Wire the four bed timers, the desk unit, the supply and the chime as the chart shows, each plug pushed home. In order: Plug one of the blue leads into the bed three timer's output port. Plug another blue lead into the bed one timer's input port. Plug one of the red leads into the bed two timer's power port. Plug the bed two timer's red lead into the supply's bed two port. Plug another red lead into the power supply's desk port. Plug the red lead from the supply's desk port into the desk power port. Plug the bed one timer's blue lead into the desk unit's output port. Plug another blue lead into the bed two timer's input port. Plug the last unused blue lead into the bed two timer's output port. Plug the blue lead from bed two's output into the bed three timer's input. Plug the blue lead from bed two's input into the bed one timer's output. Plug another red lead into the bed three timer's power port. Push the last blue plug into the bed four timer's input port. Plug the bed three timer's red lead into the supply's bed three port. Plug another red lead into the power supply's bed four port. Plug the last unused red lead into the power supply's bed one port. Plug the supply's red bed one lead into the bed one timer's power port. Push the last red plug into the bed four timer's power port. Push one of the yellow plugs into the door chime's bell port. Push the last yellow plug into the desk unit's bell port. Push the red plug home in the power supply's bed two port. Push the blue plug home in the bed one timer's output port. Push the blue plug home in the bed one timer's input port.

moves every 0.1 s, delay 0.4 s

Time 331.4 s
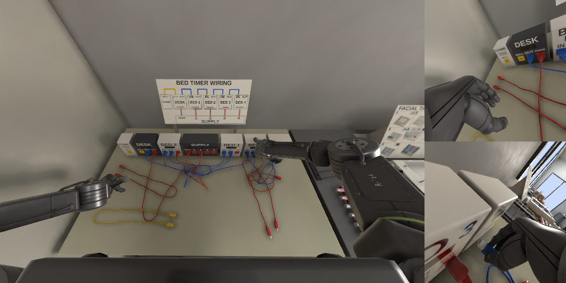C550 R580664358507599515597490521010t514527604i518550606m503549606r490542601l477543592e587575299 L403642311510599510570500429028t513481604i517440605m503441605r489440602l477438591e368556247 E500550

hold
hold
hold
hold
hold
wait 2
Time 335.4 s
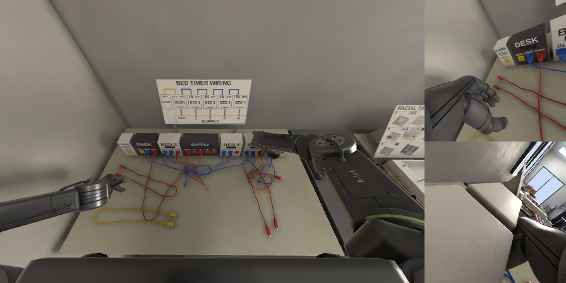C550 R580663366509599509599490510009t513527605i517550607m505549606r490541601l477542592e578577305 L403641311510599510570500429028t513481604i517440605m503441605r489440602l477438591e369556249 E500550

L502500502500501500500
L506499505500503501500
L511498510499507502500
L519497515499512503500
L527497520499516504500e504508518
L537496523499520504500e506513523
L547497525499524504500e508519526
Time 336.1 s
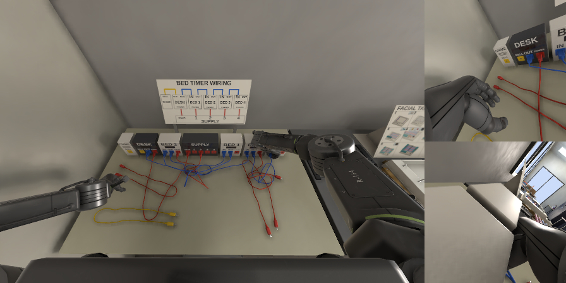C550 R580663366509599509599490509009t512527605i517550607m505549606r490541601l477542592e577577305 L403641312510599510569500428028t513481604i517440605m503441605r489440602l477438591e369556249 E500550

L557496526500527503500e511525528
L566496525501528502500e514532528
L572495522502528500500e517539525
L576494519502527498500e520547520
L575493516503525496500e523554512
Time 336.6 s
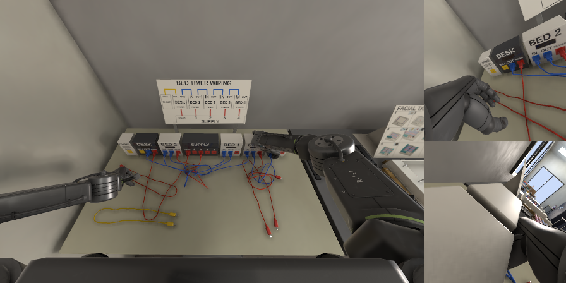C550 R580663366509599509599490509009t512527605i517550607m505549606r490541601l477542592e577577305 L414640319507600507552502415028t513481604i517440605m503441605r489440602l477438591e371559257 E500550

L569491514503522494500e525559502
L558489511504518493500e527562491
L543489509504513493500e529562479
L526492508504508493500e530560469
L508496506503503494500e530556459
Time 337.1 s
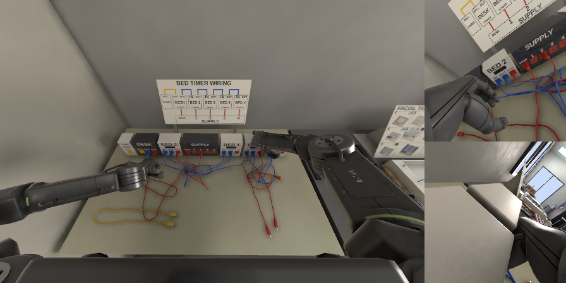C550 R580663366509599509599490509009t512527605i517550607m505549606r490541601l477542592e577577305 L441638327508600506517504402028t513481604i517440605m503441605r489440602l477438591e377575267 E500550

L490502503501498496500e530550452
L474508499499495498500e529543447
L463514494498492500500e528535445
L455518489497491502500e525527445
L453520484496490503500e523520449
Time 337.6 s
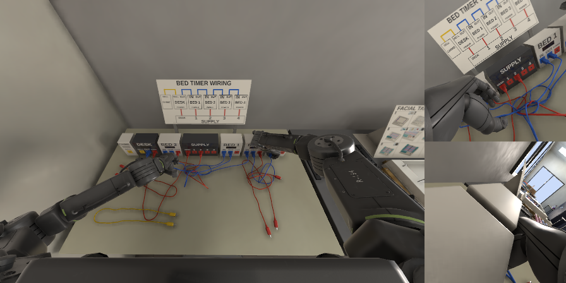C550 R580663366509599509599490509009t512527605i517550607m505549606r490541601l477542592e577577305 L458634330518598508500508400028t513481604i517440605m503441605r489440602l477438591e388598260 E500550

L454519482495491504500e520514454
L459517482495492505500e517509462
L467514484496494504500e513505471
L478510489497496503500e509503481
L488506494
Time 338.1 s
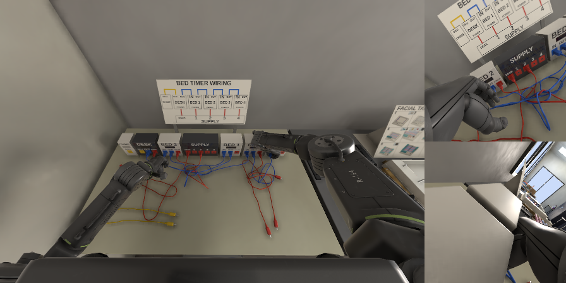C550 R580663366509599509599490509009t512527605i517550607m505549606r490541601l477542592e577577305 L445639327519598507508505400028t513481604i517440605m503441605r489440602l477438591e398612240 E500550

hold
hold
hold
hold
hold
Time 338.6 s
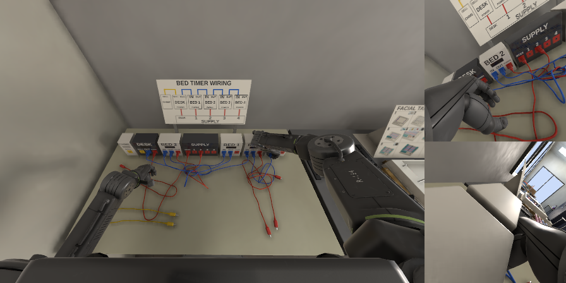C550 R580663366509599509599490509009t512527605i517550607m505549606r490541601l477542592e577577305 L433644321514599503516501401028t513481604i517440605m503441605r489440602l477438591e403614228 E500550

hold
L502501503
hold
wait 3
R500500501t506538479i499476488m499488494r500499499l499501500 L500500502
R500500498501499501500t503522491i500489495m499497497r499507501l498507501
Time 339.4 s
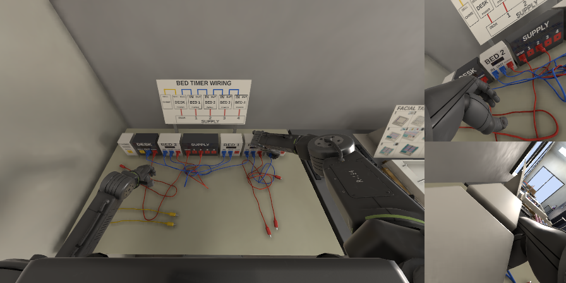C550 R580663366509599509599490509009t512527605i517550607m505549606r490541601l477542592e577577305 L433645321514599503516501401028t513481604i517440605m503441605r489440602l477438591e403614228 E500550

R500500497t501500498i500504498m499507499r499512501l498515501
Rt500492500i500509499m500509500r499515502l500515500
R501499498501500501500t500490501i500508499m500509500r501510500
R501497498t500490500i501508499r500508500l501506499
R501494498t500496500m500502499l501504499
R501490498500500501500t501500500r500503500l501503500
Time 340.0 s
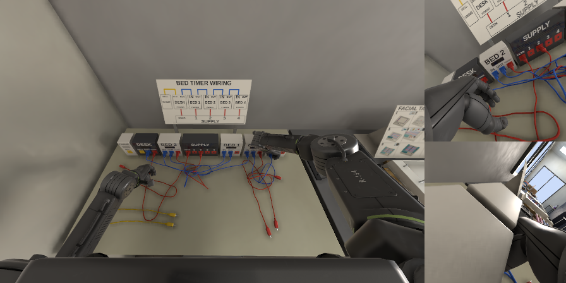C550 R580663365508599510599491510013t513527604i517553606m503553605r489549602l475551593e578576303 L433645321514599502516500401028t513481604i517440605m503441605r489440602l477438591e403614227 E500550

R502486497500499501500t500502500m500499500
R504483496500496501500
R511479490500488501500i500500501e530477492
R519476484500479502500i500498501
R529481474500467502500i500497501
